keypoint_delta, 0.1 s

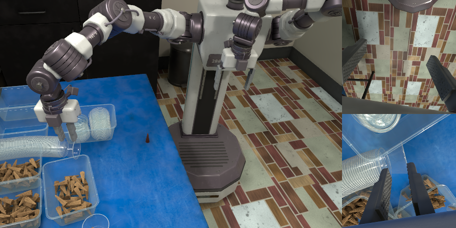R -260 651 607, 11 99 -1, 99 -11 -6, 27. L 267 586 853, 0 100 0, 100 0 9, 104. Camera 723, 5 65 76, 100 -8 0

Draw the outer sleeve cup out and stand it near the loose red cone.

R499500500 L500500500499500500499500500
